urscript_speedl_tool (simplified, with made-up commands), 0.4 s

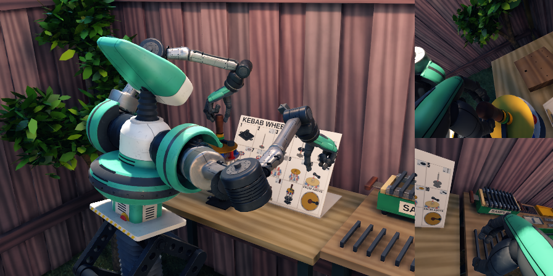R 306 586 1254, -7 99 16, 92 1 38, 34, tips 15 22 124, 24 71 126, 6 71 126, -10 40 66, -22 39 59. L 19 533 1593, -1 100 0, 94 1 -35, 32, tips 15 -23 124, 23 -70 125, 7 -70 125, -10 -40 66, -21 -39 59. Base. Camera 888, -2 36 93, 100 5 0

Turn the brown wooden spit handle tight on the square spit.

right: speedl(in_tool([0.000, 0.000, 0.000, 0.00, 0.00, 0.00]), a=5)
right: rq_move(166)
right: set_thumb([0.000, 0.000, 0.000])
right: set_index([0.000, 0.000, 0.000])
right: set_middle([0.000, 0.000, 0.000])
right: set_ring([0.000, 0.000, 0.000])
right: set_little([0.000, 0.000, 0.000])
left: speedl(in_tool([0.002, 0.001, 0.002, 0.00, 0.01, 1.25]), a=5)
left: rq_move(218)
left: set_thumb([0.001, -0.008, -0.002])
left: set_index([0.002, 0.003, -0.002])
left: set_middle([0.000, 0.004, -0.002])
left: set_ring([0.000, 0.000, 0.000])
left: set_little([0.000, 0.000, 0.000])
set_base([0.000, 0.000, 0.000])
